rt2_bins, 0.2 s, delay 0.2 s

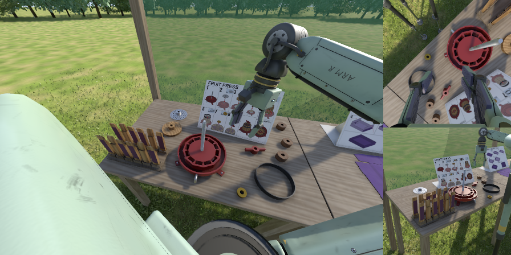R 586 111 1046, -15 4 -99, 32 95 -1, 64. Base. Camera 220 51 1352, 56 45 -69, 62 -78 0

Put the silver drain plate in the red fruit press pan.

0 138 163 117 133 139 103 119 128 128 128
